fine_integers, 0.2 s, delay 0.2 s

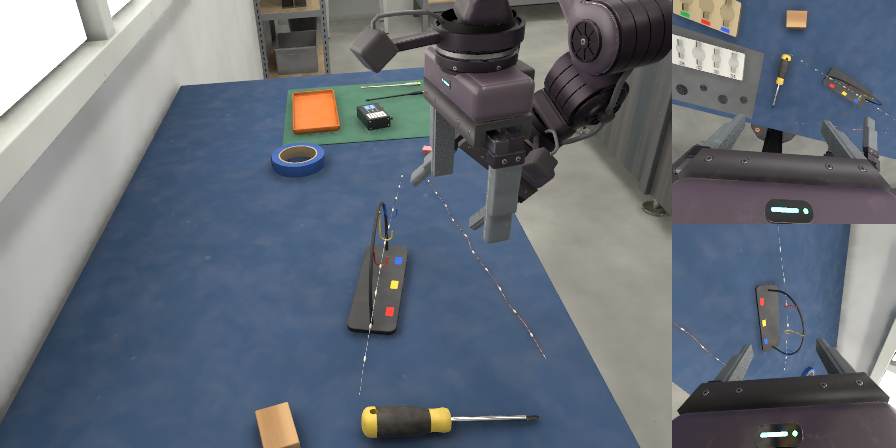R 437 -227 1032, 57 -34 -75, 72 -24 66, 91. L 498 -48 1152, 0 0 -100, 0 -100 0, 110. Camera 698 374 1428, -15 -82 -55, -97 22 -7
43698,-22655,103170,20290,13805,3947,9145,49772,-4818,115225,-31395,8,38,11000

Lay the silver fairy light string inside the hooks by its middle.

43642,-22686,103167,20291,13807,3921,10985,49764,-4823,115240,-31409,4,15,11000
